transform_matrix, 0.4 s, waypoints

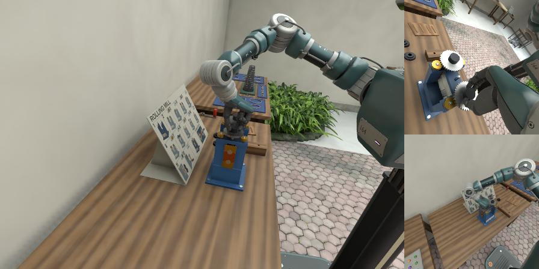R 482 -80 1011, 0 0 -100, -83 -56 0, 22, tips 16 30 124, 24 66 125, 6 66 125, -10 43 56, -22 42 51. Base. Camera 533 618 1362, 7 -87 -49, -99 -12 8
matrix: 0.560 -0.829 0.001 0.482 -0.829 -0.560 0.000 -0.080 0.001 -0.001 -1.000 1.011; gripper: 0.022; thumb: 0.016 0.030 0.124; index: 0.024 0.066 0.125; middle: 0.006 0.066 0.125; ring: -0.010 0.043 0.056; little: -0.022 0.042 0.051
base: 0.000 0.000 0.000

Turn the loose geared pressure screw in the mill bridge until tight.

matrix: -0.245 -0.969 0.005 0.481 -0.969 0.245 0.011 -0.081 -0.012 -0.002 -1.000 1.013; gripper: 0.006; thumb: 0.020 0.060 0.111; index: 0.021 0.047 0.119; middle: 0.006 0.049 0.118; little: -0.021 0.041 0.051
